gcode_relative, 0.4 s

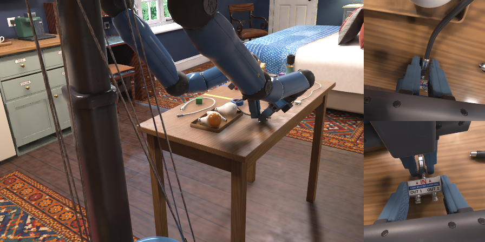R 597 35 32, -21 61 -77, 94 33 0, 54. L 583 76 26, 2 -21 -98, 94 33 -5, 18. Base. Camera -383 -887 559, 49 78 -38, 84 -55 -5

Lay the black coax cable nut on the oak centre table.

T1 G91 G1 X0.0 Y0.0 Z0.0 A0.0 B0.0 C0.0 S44.1
T2 G91 G1 X-1.5 Y-2.2 Z-0.9 A5.8 B-16.3 C-0.8 S17.7
